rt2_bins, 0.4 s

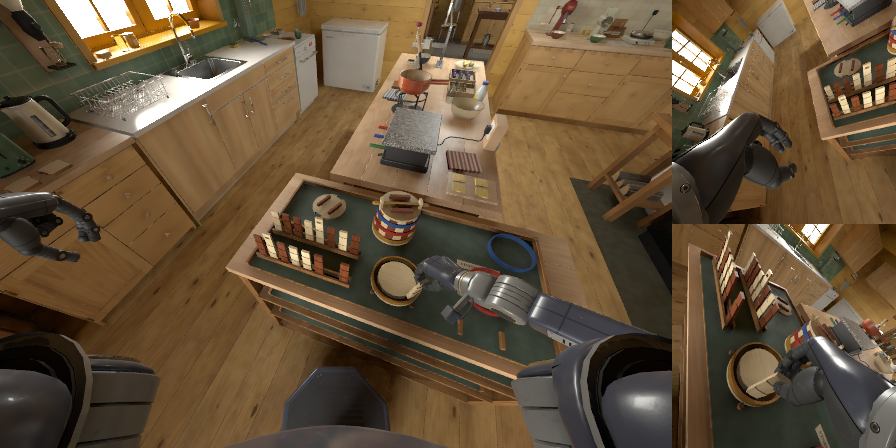R 372 -247 170, 12 5 -99, 88 46 13, 5, tips 15 37 124, 23 57 125, 6 56 126, -10 43 56, -22 41 51. L 312 433 454, 0 0 -100, -100 0 0, 23, tips 15 -28 124, 24 -66 125, 6 -65 125, -10 -40 66, -21 -39 59. Base. Head 0 52. Camera 107 0 770, 62 0 -78, 0 -100 0

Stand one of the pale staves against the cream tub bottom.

0 127 127 123 129 127 128 255 128 128 128 128 128 128 128 128 128 128 128 128 128 128 128 128 128 128 128 128 128 195 128 128 128 128 128 128 128 128 128 128 128 128 128 128 128 128 128 128 128 128
